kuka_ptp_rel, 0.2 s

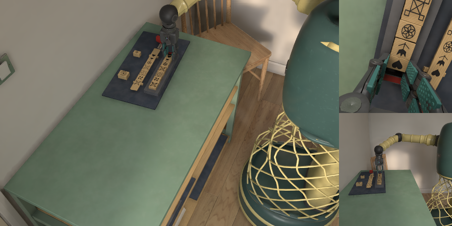R joints 97 38 74 101 93 77 -28, 754 -116 49, 0 0 -100, 100 0 0, 34. Torso joints 578. Camera 231 1181 1272, 25 -59 -77, -94 -35 -3

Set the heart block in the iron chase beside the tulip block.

PTP_REL {A1 -0.01, A2 -0.09, A3 0.01, A4 -0.04, A5 0.07, A6 0.01, A7 0.00}
GRIP(47.2)
